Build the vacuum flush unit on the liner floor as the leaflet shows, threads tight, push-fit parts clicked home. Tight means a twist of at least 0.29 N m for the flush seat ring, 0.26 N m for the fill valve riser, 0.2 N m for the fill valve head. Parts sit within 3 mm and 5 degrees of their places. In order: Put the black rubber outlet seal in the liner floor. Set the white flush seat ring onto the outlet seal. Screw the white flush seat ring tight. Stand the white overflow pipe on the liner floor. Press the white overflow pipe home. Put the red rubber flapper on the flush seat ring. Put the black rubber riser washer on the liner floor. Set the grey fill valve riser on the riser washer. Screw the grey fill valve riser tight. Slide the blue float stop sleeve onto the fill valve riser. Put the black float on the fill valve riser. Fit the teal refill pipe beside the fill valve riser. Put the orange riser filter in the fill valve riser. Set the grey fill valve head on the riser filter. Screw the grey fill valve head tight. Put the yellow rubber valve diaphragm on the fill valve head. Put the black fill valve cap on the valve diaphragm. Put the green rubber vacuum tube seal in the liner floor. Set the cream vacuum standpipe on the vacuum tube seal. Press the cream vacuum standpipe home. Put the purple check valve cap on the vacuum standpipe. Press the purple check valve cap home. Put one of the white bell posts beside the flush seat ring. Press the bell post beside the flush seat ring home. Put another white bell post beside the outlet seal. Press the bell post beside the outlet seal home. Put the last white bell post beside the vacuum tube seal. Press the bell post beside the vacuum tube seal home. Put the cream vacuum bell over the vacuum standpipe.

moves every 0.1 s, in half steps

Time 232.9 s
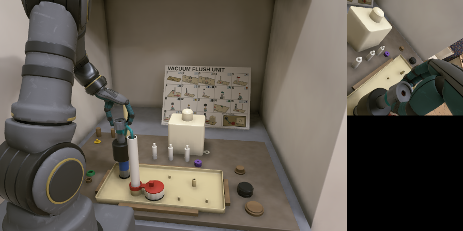C523 R460581421500600500600500496029t510518604i517560605m504560605e457497354

R502498501500516500500
R502500501500500500500
Rt512532488
hold
hold
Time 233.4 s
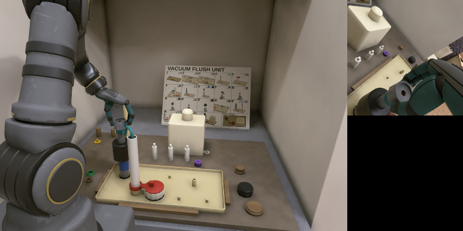C523 R460581421500600500600500496029t510518604i517560605m504560605e458497354

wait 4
Rt512532488
Rt512531489i499481494m500490497
Rt506515497i500490498m500495499
Rt499500500i501500500m501500500
Rt500499500i500501500m500501500
R500500500t501499500i499502500m500502500
Rt501499500i499502500m500502500
Rt501497500i499503500m500503500
